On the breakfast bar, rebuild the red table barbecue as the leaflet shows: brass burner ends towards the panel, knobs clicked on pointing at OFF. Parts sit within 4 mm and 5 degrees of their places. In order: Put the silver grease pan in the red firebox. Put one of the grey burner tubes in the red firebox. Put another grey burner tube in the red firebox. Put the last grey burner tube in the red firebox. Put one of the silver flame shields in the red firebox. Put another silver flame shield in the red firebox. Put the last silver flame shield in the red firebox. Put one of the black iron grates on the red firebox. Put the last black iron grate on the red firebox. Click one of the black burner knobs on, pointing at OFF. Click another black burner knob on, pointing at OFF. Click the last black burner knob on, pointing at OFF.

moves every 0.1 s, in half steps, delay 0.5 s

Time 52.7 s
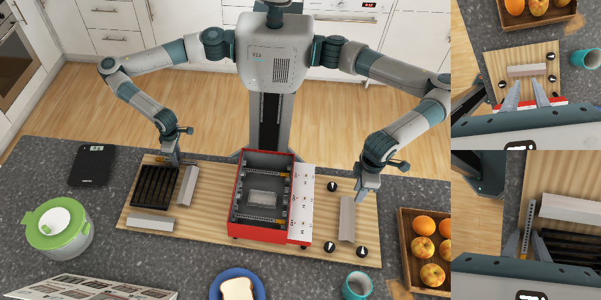C552 R430817476500600500483500401032e371739537 L597773404500600500482500402032e661709460

hold
R501472502
R501442502
R500406500
R501378502500502500500
R503362501500510500500e500450491
R506354499500522500500e505446484
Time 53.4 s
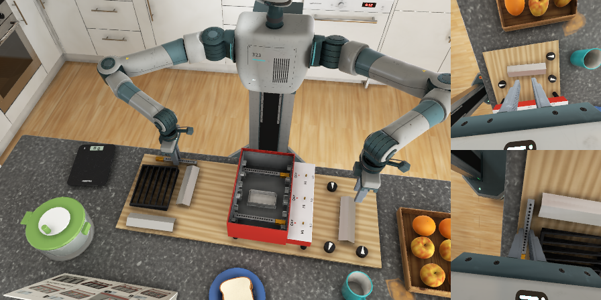C552 R430817476500600500483500401015e371739537 L597773404500600500482500402032e661709460

R518362491501546502500e509448464
R529376483501566502500e514450448
R548396471501582502500
R563414461500588500500
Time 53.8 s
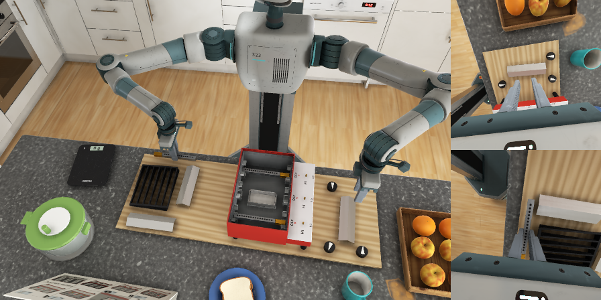C552 R430805476500600500483500401015e371735538 L597773404500600500482500402032e661709460

R579438453500592500500
R590456448500592500500
R596476445500594500500
R598486442500594500500e562472388
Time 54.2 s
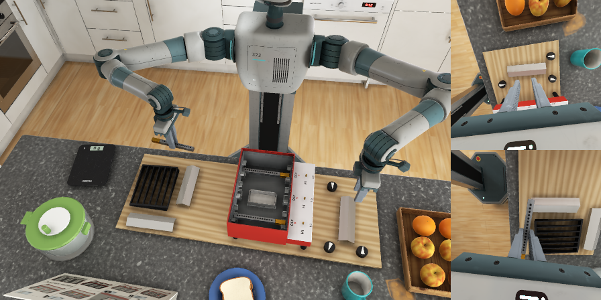C552 R431784475500600500464500407015e372727534 L597773404500600500482500402032e661709460

R600494441500594500500e565474393
R600496441500594500500e568474399
R598498442498594501500
R600498441498594501500
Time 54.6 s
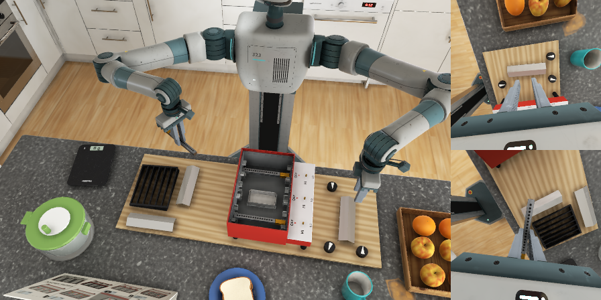C552 R442773468500600500425500433015e377721520 L597773404500600500482500402032e661709460

R598498442498594501500
R598498442498594501500
R597498440497592499500
R597498440497592499500
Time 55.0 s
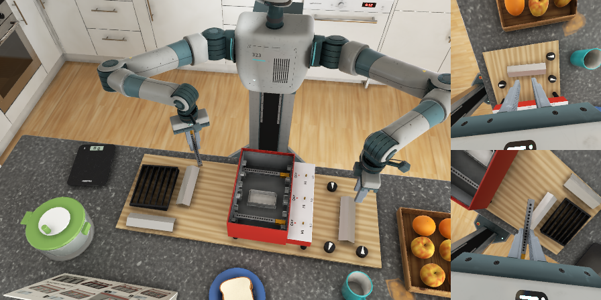C552 R457772458500600501403500477015e387717503 L597774404500600500482500402032e661709460

R597498440499592498500
R600498441500594500500e594478433
R600498441500594500500
R598498442498594501500
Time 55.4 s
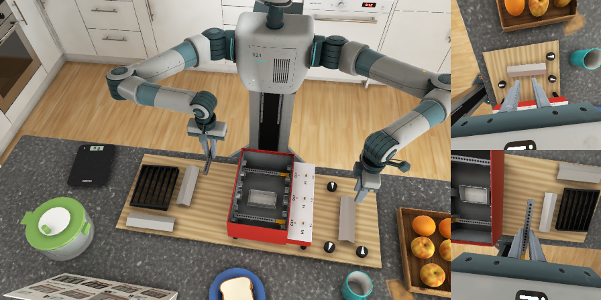C552 R473772449499600501404499527015e399714489 L597773404500600500482500402032e661709460

R598498442498594501500
R596500441498594501500
R596502441498592501500
R592506443497588499500
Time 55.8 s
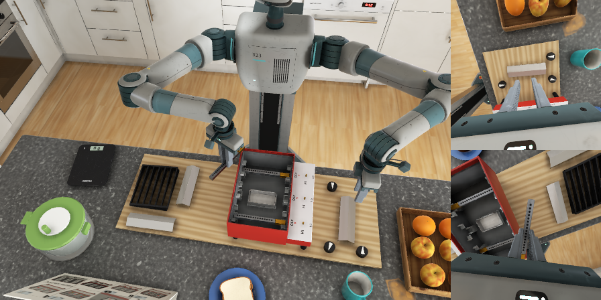C552 R488772439500600501428500569015e412711477 L597774404500600500482500402032e661709460

R578514454497570499500
R557522467497552499500
R531520482
hold
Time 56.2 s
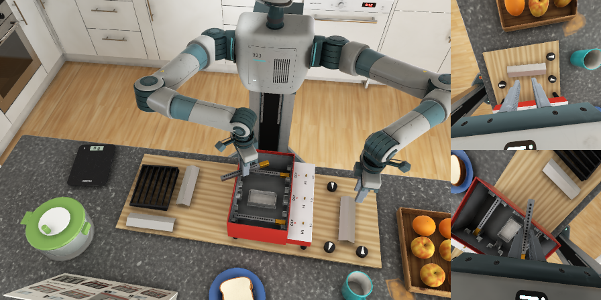C552 R503772429500600501471499596015e428707468 L597774404500600500482500402032e661709461

hold
hold
R499498503
hold
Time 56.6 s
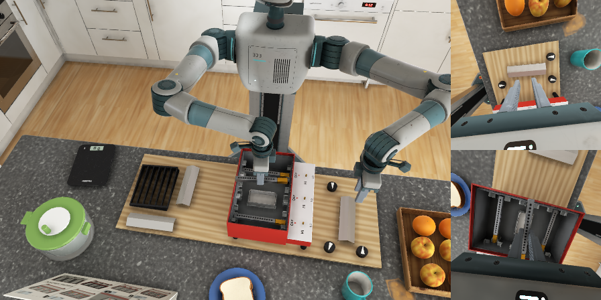C552 R516774421500600501511500599015e442707463 L597774404500600500482500402032e661709460

hold
hold
hold
hold
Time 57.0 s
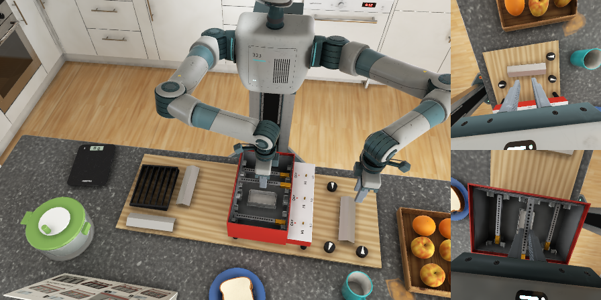C552 R518776420500600500517500599015e444708462 L597773404500600500482500402032e661709460

hold
hold
R497496504
R496496504
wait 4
R493506504497502499500 Le498494496
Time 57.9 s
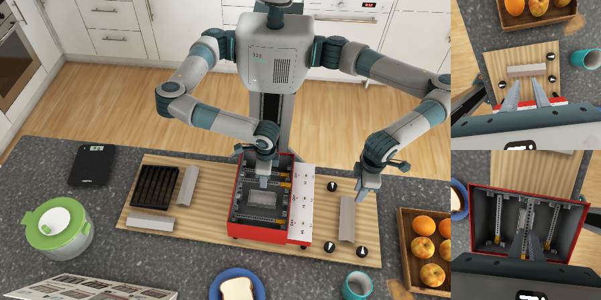C552 R518776420500600500517500599015e444708462 L597774404500600500482500402032e661709460

R488516504494502501500
R488530504487502502500
R493540504481500503500e487508502
R499540503481500503500e504464507
R502536504483498502500e525410514
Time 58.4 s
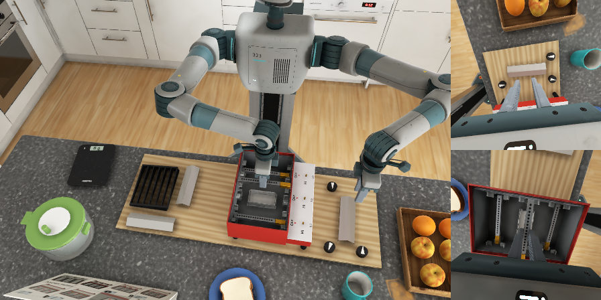C552 R518775420500600500517500599015e443708462 L597774404500600500482500402032e661709460

R503530505486498503500e559348528
R497532504486500503500e594320540
R492536502484502504500e630318549
R487538497486504503500e634358544
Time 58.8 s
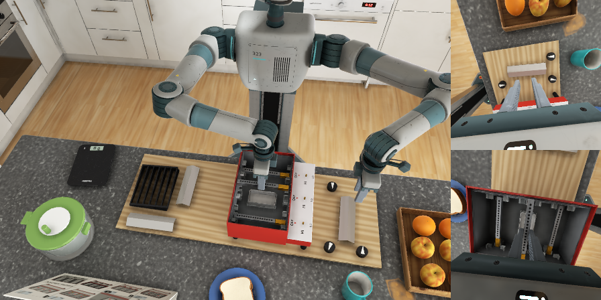C552 R516780420499600493518507598015e441708462 L597774404500600500482500402032e661708460

R487536496e608414528
R487532497e569462512
R490526498e541490502
R493520504497500499500e529498499
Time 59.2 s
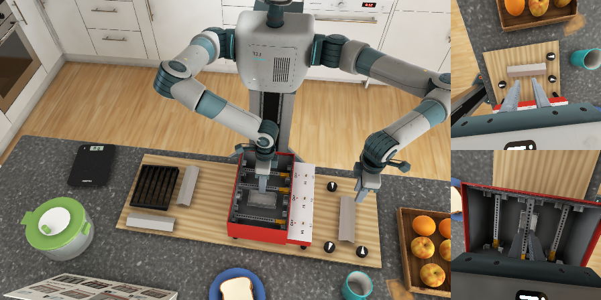C552 R518786421498599485517515597015e448690466 L597774404500600500482500402032e661708460

R497510508e525496501
R497506513504500500500e511506495
R496504511515500499500
R497508508525502496500
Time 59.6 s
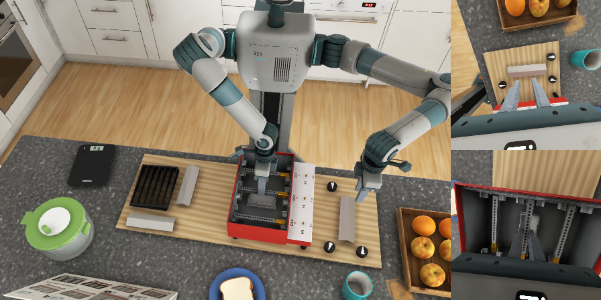C552 R517792420496598480518520596015e465671471 L597774404500600500482500402032e661708460

R496512506533502495500
R498512505530502494500
R497510504524502495500
hold
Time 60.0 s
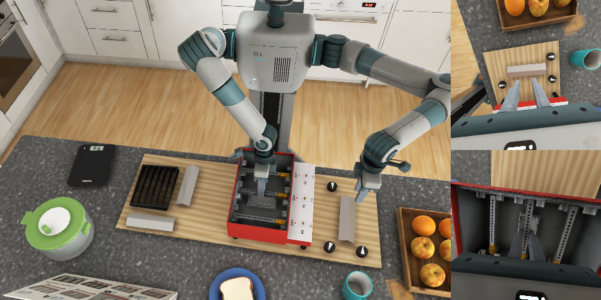C552 R517794420497598480517520596015e469670472 L597774404500600500482500402032e661708460

hold
R497500504504500498500
hold
hold
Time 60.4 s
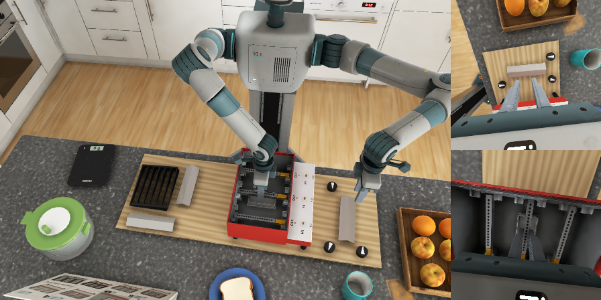C552 R517796420499600495518505598015e464678468 L597774404500600500482500402032e661708460

hold
hold
R497500504499500498540
R497500504499500498540
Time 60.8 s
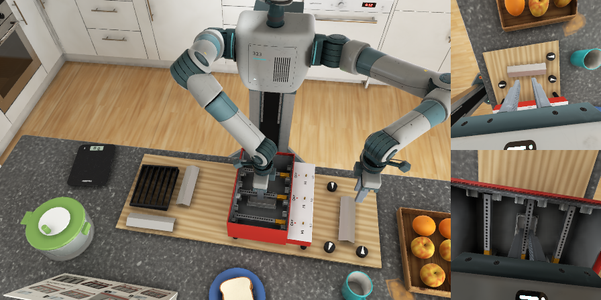C552 R517797420500600500518500598015e463681466 L597774404500600500482500402032e661708460

R497500504499500498540
R497498504499500498524
hold
R499498503500500500500
R499484503
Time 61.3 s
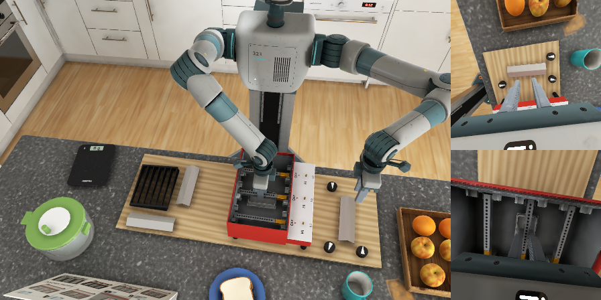C552 R517797420500600500518500598017e462682466 L597774404500600500482500402032e661708460

R496460502
R488428504
R476398510500498500500
R455386518500484500500
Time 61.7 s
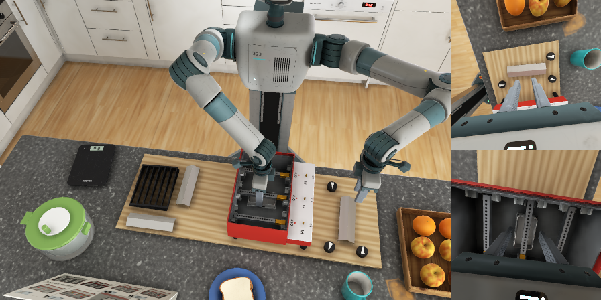C552 R516797420500600500518500598072e462682466 L597774404500600500482500402032e661708460

R429388527500462500500
R403410535500440500500
R380438542500426500500
R367472547500418500500
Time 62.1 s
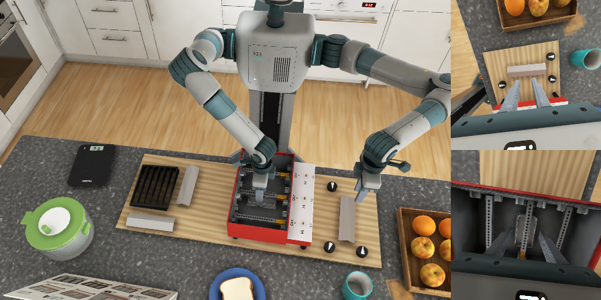C552 R516792420500600500518500598072e461679467 L597774404500600500482500402032e661708460

R361498550502416499500
R363520549502414499500
R366536550502414499500
R370548548500414500500e367576547
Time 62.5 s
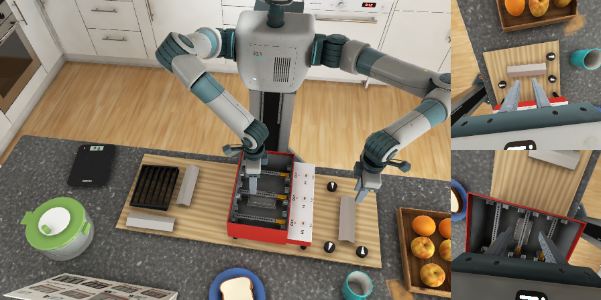C552 R507776423500600500503500600072e450671475 L597774404500600500482500402032e661708460

R372560549500414500500e374586548
R373568546501414502500
R377576544500416500500
R385580542498418501500e404590553
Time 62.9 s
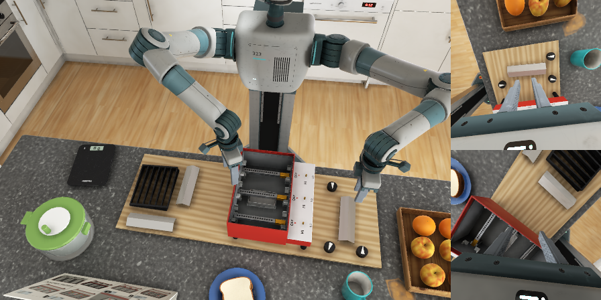C552 R487773430501600500460500592072e428673483 L597773404500600500482500402032e661708460

R393582540498422501500e412598551
R410578534498436501500
R427570528500456500500
R450552521
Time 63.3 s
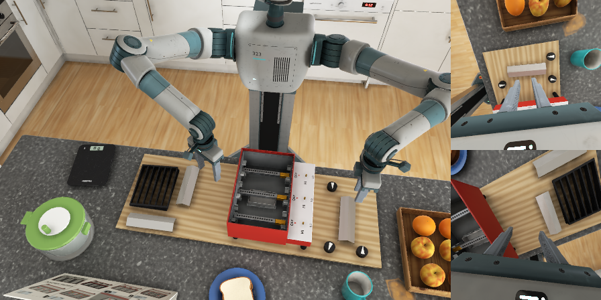C552 R467782437501600500423500564072e408684491 L597774404500600500482500402032e661708460

R472532512
hold
R497504504
hold
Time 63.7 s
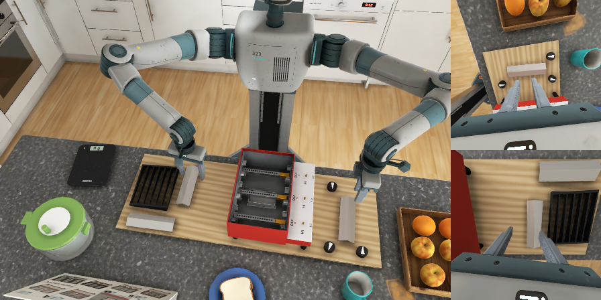C552 R450795443500600500404500527072e394698500 L597773404500600500482500402032e661708460

hold
hold
hold
R501498502
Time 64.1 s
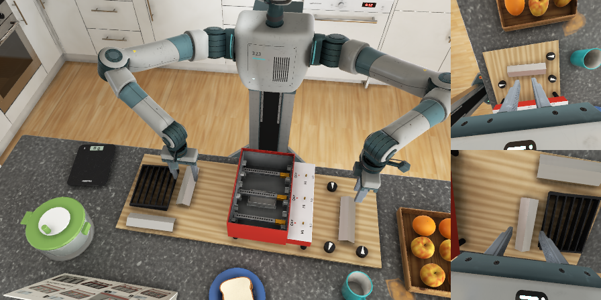C552 R444801445501600500402501517072e389703503 L597773404500600500482500402032e661708460

R503498501
hold
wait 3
R503516501
R507536501
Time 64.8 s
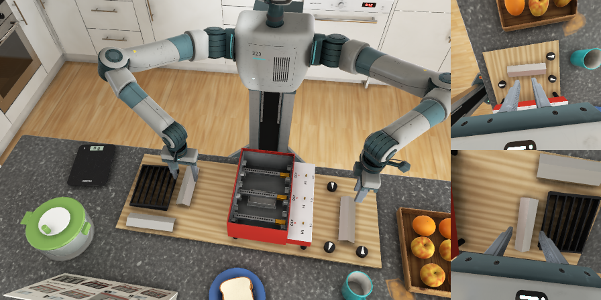C552 R444802445500600500402500518072e389703503 L597773404500600500482500402032e661708460

R507558501
R504568500
R503566501e502558481
R501554502e500552487
R502536504e500538491
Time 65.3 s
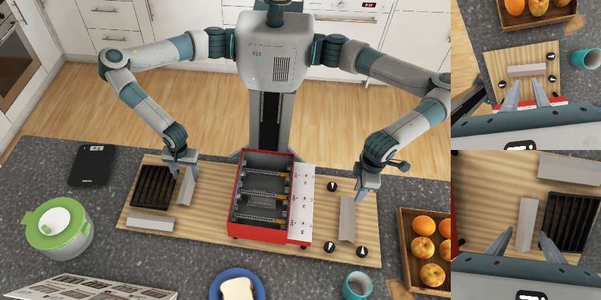C552 R444802445500600500402500518072e390703503 L597773404500600500482500402032e661708460

Re500518496
hold
R501500502
hold
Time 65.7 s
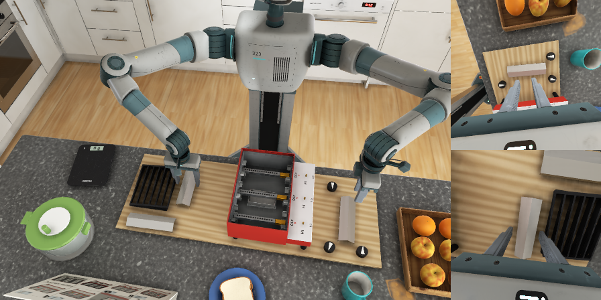C552 R445811444500600501402500518072e390709499 L597774404500600500482500402032e661708460

hold
R499498503500500500478
hold
hold
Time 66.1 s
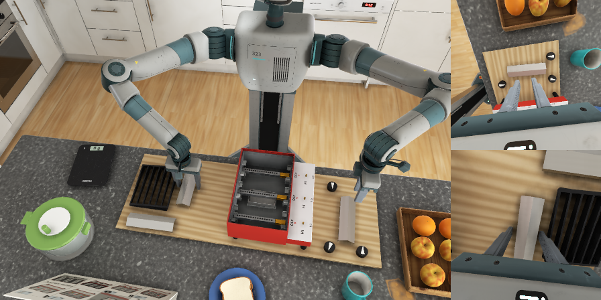C552 R445816444500600500402500518072e390713499 L597773404500600500482500402032e661708460

hold
hold
R501498502500500500493
R501498502500500500504
hold
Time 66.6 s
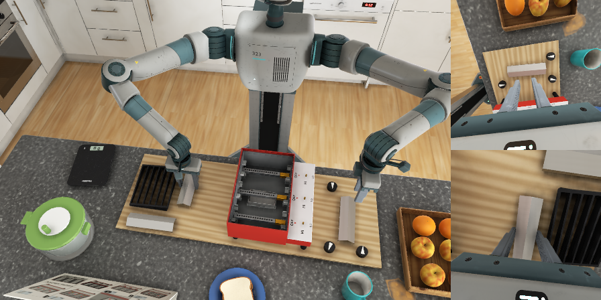C552 R445816444500600500402500518055e390713499 L597773404500600500482500402032e661708460

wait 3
R503472501
R506442499500502500500
R520406495498514501500
R532382493501532502500
R551370486501550502500
R564368481501564502500e546424470
R578372477500572500500e556418465
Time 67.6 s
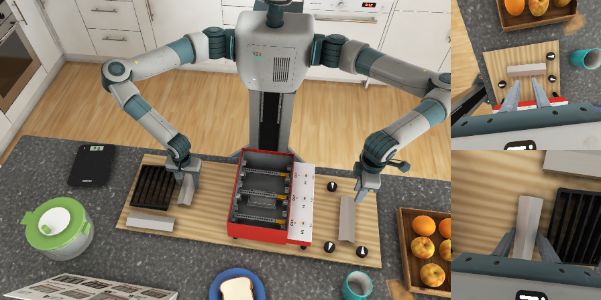C552 R445815444500600500402500518056e390713499 L597774404500600500482500402032e661708460

R589380473500576500500
R602390471500576500500
R612400468500576500500
R622416466500576500500
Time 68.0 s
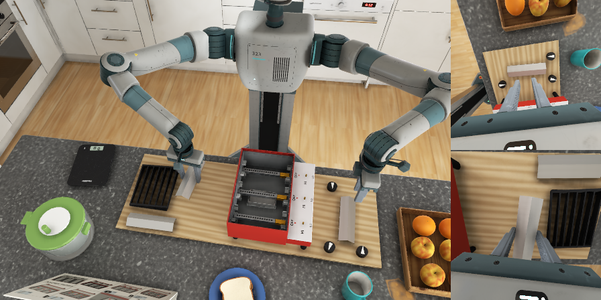C552 R450798443500600500406500534056e391705499 L597773404500600500482500402032e661708460

R629430462500578500500
R637448460500578500500
R640466459500578500500e630458433
R642486458500576500500e637468433
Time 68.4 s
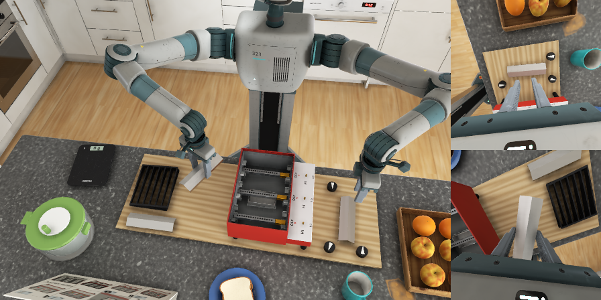C552 R464780438500600500427500568056e400693494 L597774404500600500482500402032e661708460

R642502458497576499500
R636518459497572499500
R627530463497566499500
R605534469499550498500
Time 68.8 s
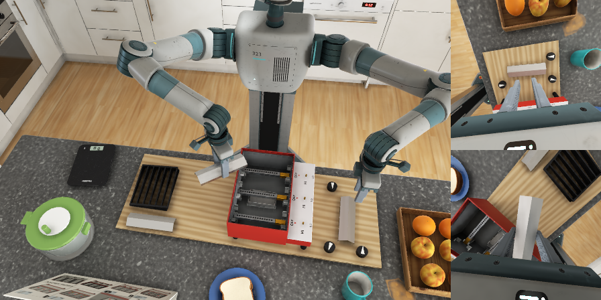C552 R484769432500600501461499592056e416683484 L597774404500600500482500402032e661708460

R582532477499532498500
R551522486
hold
hold
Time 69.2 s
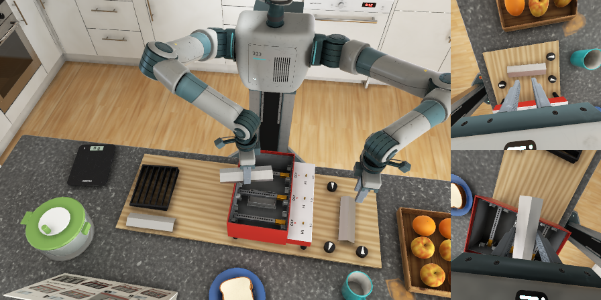C552 R506770425500600500500500600056e437679475 L597774404500600500482500402032e661708460

hold
hold
hold
R499498503
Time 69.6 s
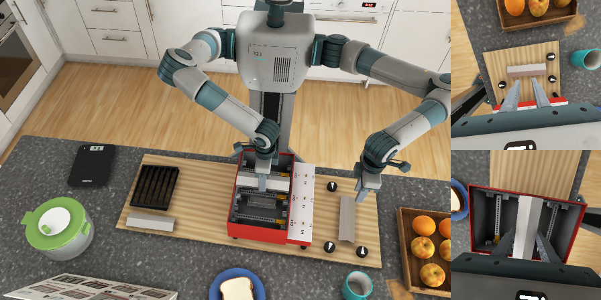C552 R519775421500600501517499598056e452681469 L597774404500600500482500402032e661708460

hold
hold
hold
hold
hold
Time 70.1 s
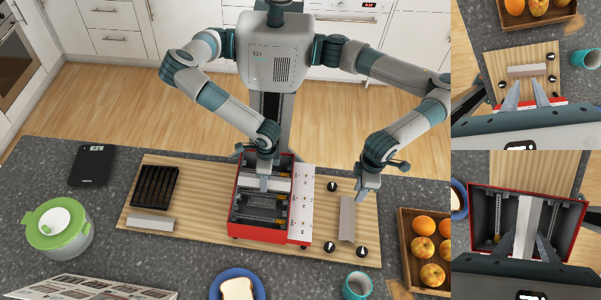C552 R519775421501600500518500598056e453681468 L597773404500600500482500402032e661708460

R496496504
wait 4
R495506498498500501500
R493516495495500503500
R493528495490500503500
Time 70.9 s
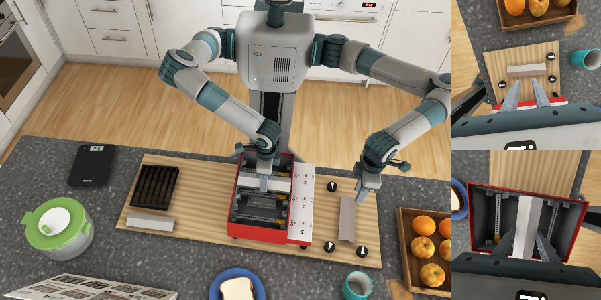C552 R519775421501600500518500598056e453681468 L597774404500600500482500402032e661708460

R495534498487500502500
R498536501485500501500
R498538501486500503500
R498536501
R499532503494500501500
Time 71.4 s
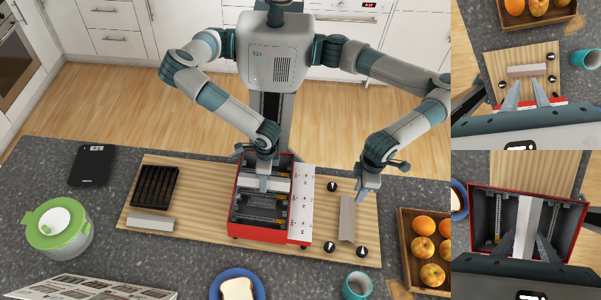C552 R519776420500600499518501598056e453681468 L597774404500600500482500402032e661708460

R496528502
R497522504
R497514508
R499508512
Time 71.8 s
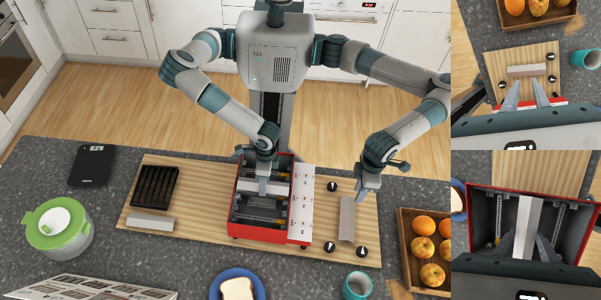C552 R518782419499600492518508598056e453682468 L597774404500600500482500402032e661708460

R501504511504500498500
R500504509510500497500
R500506504516500496500
R500510504516500496500
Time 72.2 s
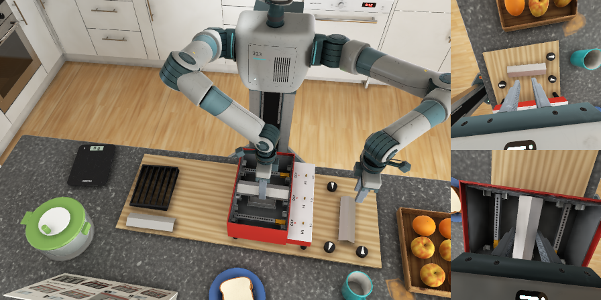C552 R518787419498599490518510598056e454683467 L597774404500600500482500402032e661708460

R499510503514500497500
R498506501
hold
hold
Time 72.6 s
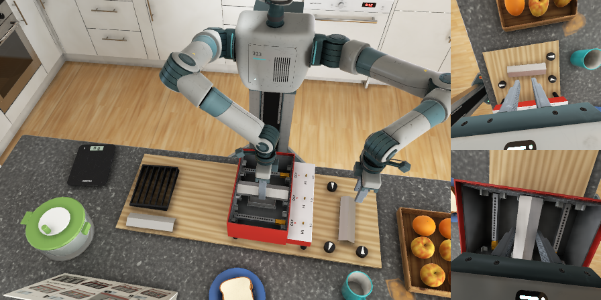C552 R518788420499600491518509598056e454684467 L597774404500600500482500402032e661708460

hold
hold
hold
R497500504500500500516
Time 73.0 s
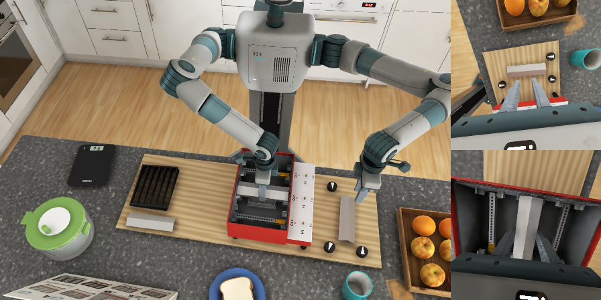C552 R518790420500600499518501598056e453689465 L597774404500600500482500402032e661708460

hold
hold
hold
R499494503
R496470502
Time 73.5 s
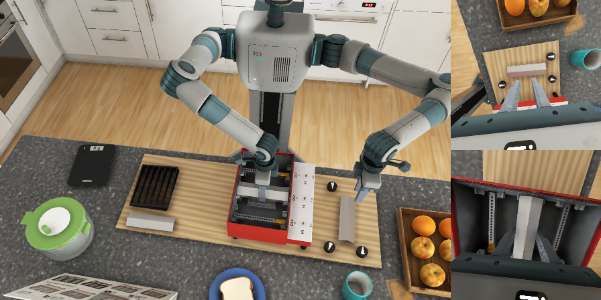C552 R518790420501600500518500598056e453689465 L597774404500600500482500402032e661708460

R494442501
R484408499
R468386498
R439388495
R408408490
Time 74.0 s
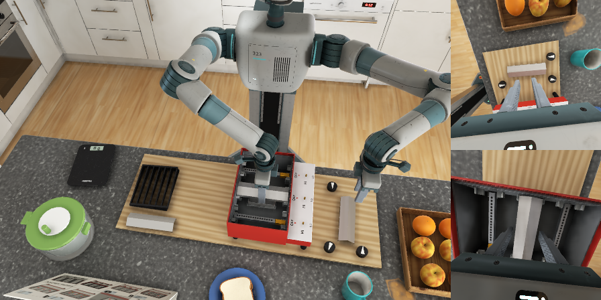C552 R518790420500600500518500598072e453689464 L597774404500600500482500402032e661708460

R380446489
R360484485
R353518484501498502500
R353538484
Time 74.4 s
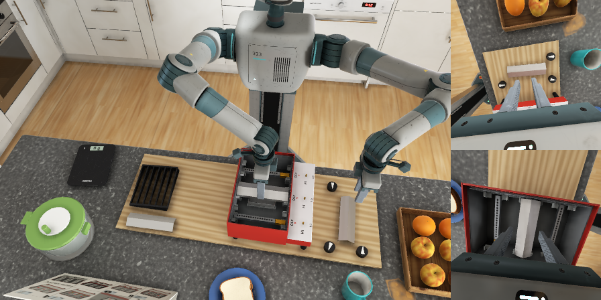C552 R517779419500600500518500598072e451684467 L597774404500600500482500402032e661708460

R358550484
R359556486
R359560486500498500500
R359562486
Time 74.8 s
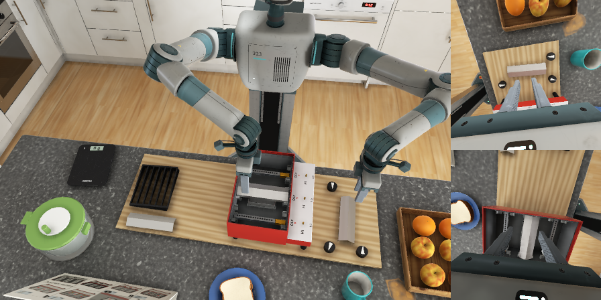C552 R501768417501600500518500598072e439680473 L597773404500600500482500402032e661708460

R359562486e436550523
R359562486
R359560486
R359558486
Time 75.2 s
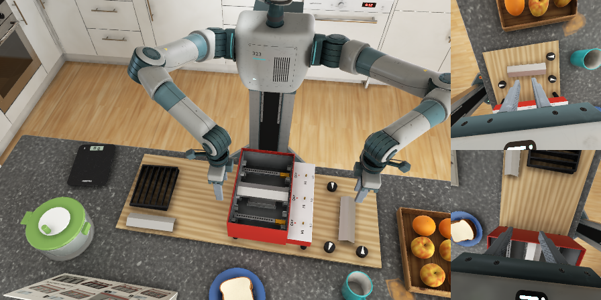C552 R479775414500600500517500599072e425685477 L597774404500600500482500402032e661708460

R358556484
R356554485498498501500
R360550485
R368546486
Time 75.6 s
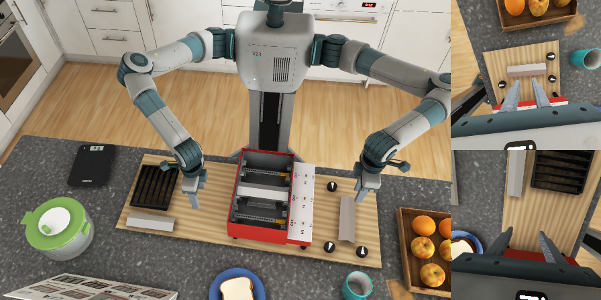C552 R457785412501600500516499599072e414693481 L597774404500600500482500402032e661708460

R386536488
R411528491
R442516496
hold
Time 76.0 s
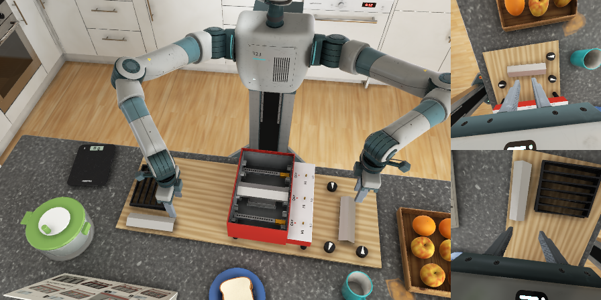C552 R435794409501600500516499599072e406701485 L597773404500600500482500402032e661708460

hold
R496498502
hold
hold
